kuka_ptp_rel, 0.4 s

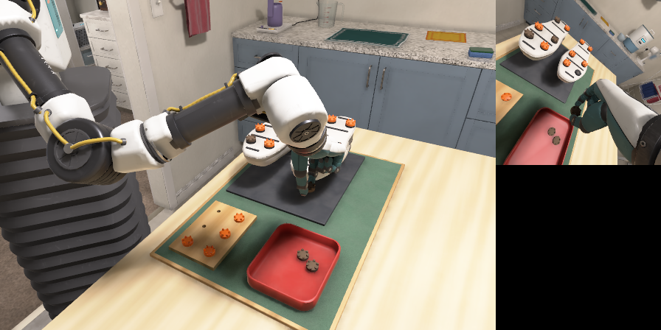R joints 28 46 82 70 -87 -44, 501 -450 1035, 0 0 -100, 74 67 0, 10, tips 15 29 124, 15 64 126, 6 45 63, -10 43 56, -22 42 51. Torso joints 453. Base. Camera 258 -942 1445, 21 80 -56, 96 -27 -4

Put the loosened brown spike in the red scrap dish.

PTP_REL {A1 -16.07, A2 8.49, A3 2.79, A4 2.98, A5 18.86, A6 10.67}
GRIP(0.0)
SET_middle({middle_x 0.0, middle_y 0.4, middle_z 1.1})
SET_ring({ring_x 0.1, ring_y -1.3, ring_z 1.2})
SET_little({little_x -0.4, little_y -0.7, little_z 1.0})
